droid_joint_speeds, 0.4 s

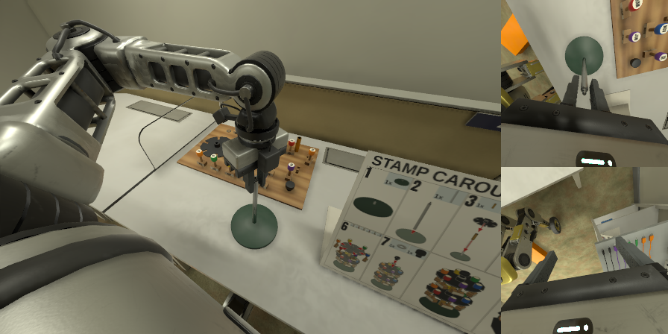R joints 105 33 64 108 72 102 34, 57 -571 282, 0 0 -100, 0 -100 0, 110. L joints 104 50 -94 131 -79 89 148, 316 156 194, 0 0 -100, 93 -38 0, 22. Torso joints 351. Base. Head 31 45. Camera 110 43 477, 61 37 -70, 52 -85 0

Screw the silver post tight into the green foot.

[0.00, 0.00, 0.00, 0.00, 0.00, 0.00, 0.00, 0.00, 0.00, 0.00, 0.00, 0.00, 0.00, 0.00, 0.01, 1.00, 0.000, 0.000, 0.000, 0.000, 0.00, 0.00]
